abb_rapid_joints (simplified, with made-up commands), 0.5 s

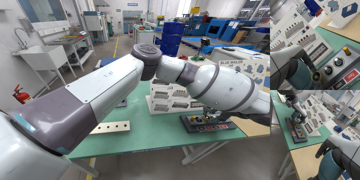R joints 114 63 -74 58 118 -88 -74, 776 -587 1033, 0 1 -100, 35 94 1, 45, tips 21 13 153, 21 103 155, 9 54 93. L joints 122 -3 -102 91 61 -104 115, 680 -212 924, -2 16 -99, -90 -44 -6, 17, tips 23 -32 153, 23 -81 155, 9 -56 79. Torso joints 412. Base. Head 26 39. Camera 221 36 1374, 70 33 -64, 43 -90 0
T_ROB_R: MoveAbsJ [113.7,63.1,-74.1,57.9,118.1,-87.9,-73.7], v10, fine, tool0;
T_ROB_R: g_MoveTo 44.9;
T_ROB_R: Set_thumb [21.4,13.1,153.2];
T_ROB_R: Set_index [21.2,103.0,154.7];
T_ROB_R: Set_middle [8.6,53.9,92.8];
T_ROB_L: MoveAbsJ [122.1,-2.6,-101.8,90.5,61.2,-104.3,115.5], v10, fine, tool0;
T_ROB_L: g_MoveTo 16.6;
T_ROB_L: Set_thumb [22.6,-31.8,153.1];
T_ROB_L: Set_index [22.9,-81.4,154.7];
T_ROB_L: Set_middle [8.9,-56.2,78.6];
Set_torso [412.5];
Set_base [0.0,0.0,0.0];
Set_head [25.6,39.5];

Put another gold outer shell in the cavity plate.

T_ROB_R: MoveAbsJ [113.7,63.0,-74.2,57.9,118.1,-87.9,-73.7], v10, fine, tool0;
T_ROB_R: g_MoveTo 45.3;
T_ROB_R: Set_thumb [21.3,12.9,153.2];
T_ROB_R: Set_index [21.2,102.6,154.7];
T_ROB_R: Set_middle [8.6,53.9,92.9];
T_ROB_L: MoveAbsJ [123.3,0.5,-103.6,95.8,56.9,-96.3,107.0], v50, fine, tool0;
T_ROB_L: g_MoveTo 1.1;
T_ROB_L: Set_thumb [23.5,-42.1,150.9];
T_ROB_L: Set_index [24.0,-71.2,152.3];
T_ROB_L: Set_middle [9.0,-56.3,78.6];
